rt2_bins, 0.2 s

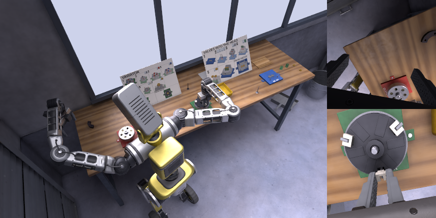R 131 -531 84, 0 1 -100, -28 -96 0, 17. L 471 308 286, 0 0 -100, 61 -80 0, 110. Base. Camera -576 327 1371, 53 -36 -77, -65 -75 -9

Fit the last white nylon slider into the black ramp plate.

0 128 128 125 128 128 128 255 128 128 128 128 128 128 0 128 128 128
